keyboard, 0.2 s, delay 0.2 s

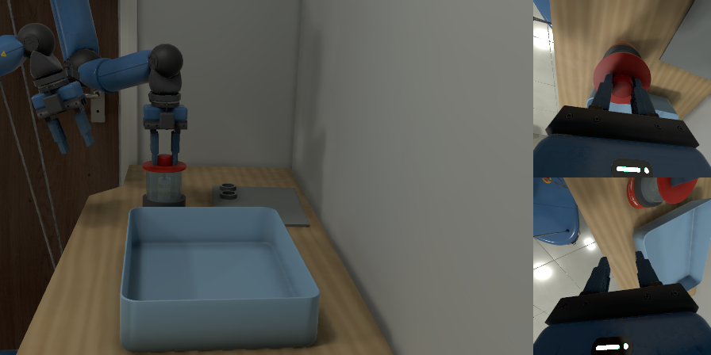R -387 338 1440, 34 94 1, 94 -34 -3, 46. L -215 389 1549, 0 100 0, 97 0 24, 35. Base. Camera 561, 1 26 96, 100 -5 0

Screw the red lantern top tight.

L> e24 x12
